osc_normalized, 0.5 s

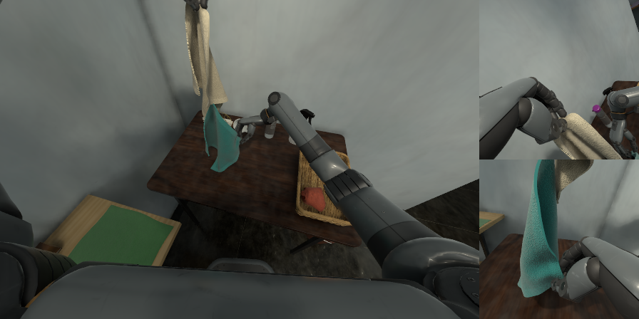R 610 23 853, -39 32 -86, 49 87 10, 1, tips 17 41 122, 24 57 123, 6 59 124, -13 55 121. L 604 121 1287, 18 -18 -97, -71 66 -25, 1, tips 18 -41 121, 25 -58 124, 6 -59 124, -13 -56 121. Base. Head 3 53. Camera 125 4 1358, 60 3 -80, 5 -100 0

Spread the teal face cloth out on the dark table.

[-0.151, -0.076, 0.119, -0.136, -0.038, -0.151, 1.00, 0.000, 0.000, 0.000, 0.000, 0.000, 0.000, 0.000, 0.000, 0.000, 0.000, 0.000, 0.000, -0.127, 0.129, -0.145, 0.037, 0.049, 0.022, 1.00, 0.000, 0.000, 0.000, 0.000, 0.000, 0.000, 0.000, 0.000, 0.000, 0.000, 0.000, 0.000, 0.000, 0.000, 0.000, 0.000, 0.000]
